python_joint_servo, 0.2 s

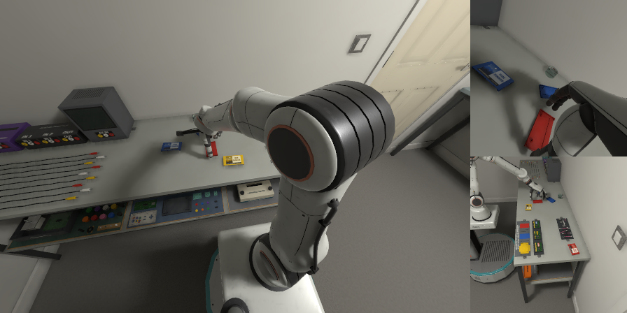R joints -22 6 121 -42 24 45, 591 183 39, 1 0 -100, 100 3 1, 109, tips 22 1 177, 33 132 178, 9 131 178, -14 57 94, -30 55 85. Torso joints 376. Base. Camera 16 144 636, 62 -10 -78, -16 -99 0
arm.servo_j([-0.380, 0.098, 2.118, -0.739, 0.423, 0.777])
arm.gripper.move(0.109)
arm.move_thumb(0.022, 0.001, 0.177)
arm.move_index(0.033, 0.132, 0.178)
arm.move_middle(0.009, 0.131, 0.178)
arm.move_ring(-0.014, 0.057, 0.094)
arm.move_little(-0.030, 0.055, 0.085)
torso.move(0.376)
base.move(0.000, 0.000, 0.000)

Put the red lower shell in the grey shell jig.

arm.servo_j([-0.377, 0.111, 2.132, -0.768, 0.391, 0.818])
arm.gripper.move(0.089)
arm.move_thumb(0.022, 0.013, 0.177)
arm.move_index(0.033, 0.122, 0.178)
arm.move_middle(0.009, 0.119, 0.178)
arm.move_ring(-0.014, 0.057, 0.093)
